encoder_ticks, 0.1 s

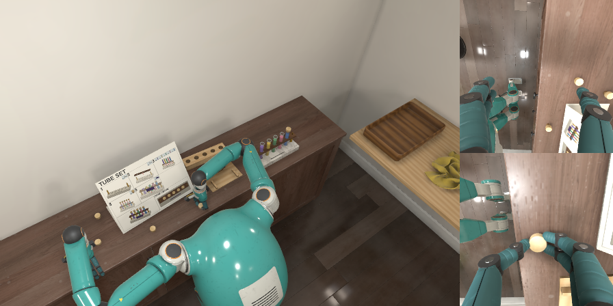R joints 109 49 -69 129 91 -92 104, 352 -47 830, -1 1 -100, 100 0 -1, 18, tips 0 -18 146, 12 18 146, -12 18 147. L joints 122 136 -78 118 -69 102 13, 298 502 976, 0 -1 -100, 100 1 0, 126, tips 0 75 145, 12 -74 147, -12 -74 147. Torso joints 357. Base. Camera -480 374 2382, 52 -37 -77, -56 -83 2
3286,2604,1265,3515,3085,998,3231,18,0,-18,146,12,18,146,-12,18,147,3441,3590,1157,3389,1267,3209,2191,126,0,75,145,12,-74,147,-12,-74,147,357,0,0,2048

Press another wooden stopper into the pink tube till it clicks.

3286,2604,1265,3515,3085,998,3231,3,0,4,136,12,3,141,-12,0,140,3441,3590,1157,3389,1267,3209,2191,126,0,75,145,12,-74,147,-12,-74,147,357,0,0,2048
